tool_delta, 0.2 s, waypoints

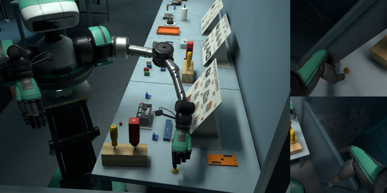R -376 584 764, 0 100 0, 45 1 -89, 96, tips 15 -12 123, 21 106 124, 4 106 125, -13 107 122, -28 104 102. L 126 817 760, 0 100 -1, 17 1 99, 26, tips 15 -19 125, 15 -75 126, 6 -43 74, -10 -40 66, -22 -39 59. Base. Camera 883, 0 55 83, 100 0 0

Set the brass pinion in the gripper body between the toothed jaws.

R500500500 L498500511500500500501t500500500i500500500m500500500r500500500l500500500 B500500500
